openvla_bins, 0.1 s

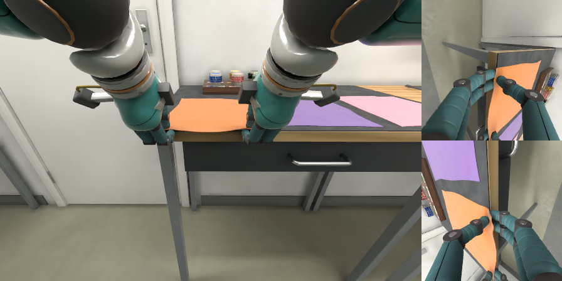R 81 -22 332, -3 35 94, 1 94 -35, 0, tips 0 -13 146, 12 4 147, -12 4 147. L -92 -19 330, 1 36 93, -1 -93 36, 1, tips 0 17 145, 12 -1 147, -12 -3 147. Base. Head 0 29. Camera 945, 0 -88 -48

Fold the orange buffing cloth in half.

128 128 128 128 128 128 0 128 131 127 128 126 127 128 125 127 128 128 128 128 128 128 1 128 119 123 128 135 124 128 135 124 128 128 128 128 128
